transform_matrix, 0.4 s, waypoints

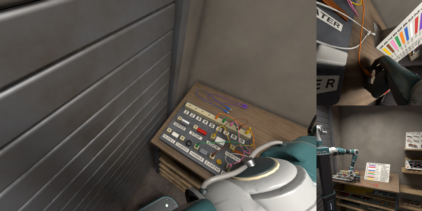R -27 -477 850, -34 2 -94, -1 -100 -1, 1, tips 18 35 107, 19 57 108, 6 45 62, -10 43 55, -22 42 51. Base. Head -25 52. Camera 118 -38 1594, 56 -26 -79, -42 -91 0
matrix: 0.940 -0.009 -0.342 -0.027 -0.004 -1.000 0.016 -0.477 -0.342 -0.014 -0.939 0.850; gripper: 0.001; thumb: 0.018 0.035 0.107; index: 0.019 0.057 0.108; middle: 0.006 0.045 0.062; ring: -0.010 0.043 0.055; little: -0.022 0.042 0.051
base: 0.000 0.000 0.000
head: -0.437 0.906

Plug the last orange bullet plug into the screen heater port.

matrix: 0.940 -0.009 -0.342 -0.026 -0.003 -1.000 0.016 -0.478 -0.342 -0.014 -0.939 0.850; gripper: 0.000; thumb: 0.019 0.043 0.103; index: 0.020 0.049 0.103; ring: -0.010 0.043 0.056; little: -0.021 0.042 0.051
head: -0.436 0.906
